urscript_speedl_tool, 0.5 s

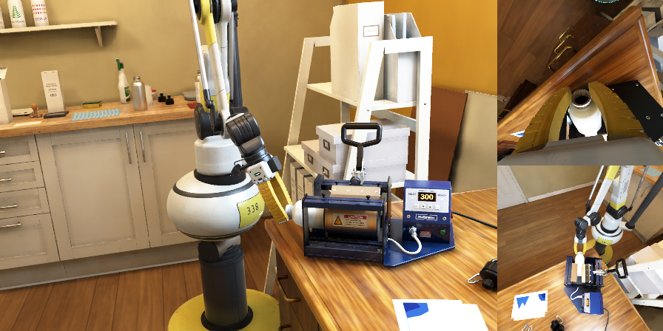R 65 503 1204, 38 92 -13, 34 0 94, 36. Camera 574, -2 28 96, 100 7 0

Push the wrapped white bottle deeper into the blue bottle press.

speedl(in_tool([-0.093, 0.000, 0.041, 0.00, 0.00, 0.00]), a=5)
rq_move(181)
